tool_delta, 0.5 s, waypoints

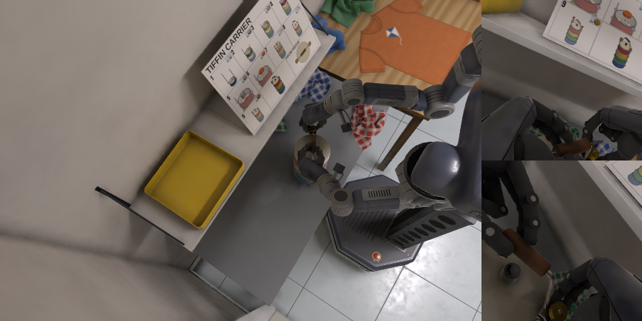R 106 1229 563, 0 100 0, -100 0 -4, 14, tips 13 30 124, 23 59 125, 5 59 125, -10 40 59, -21 40 53. L 99 1181 464, 21 47 86, 97 0 -24, 10, tips 15 -34 124, 24 -60 125, 5 -59 125, -10 -43 56, -22 -42 51. Base. Camera 1484, -12 93 34, 99 13 0

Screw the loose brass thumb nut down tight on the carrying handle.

R500501499500500566486t507524491i498489496m500489495r500501497l500501499 L500500500500500500490t502482493i499506498m500513493r500500500l501501501 B500500500
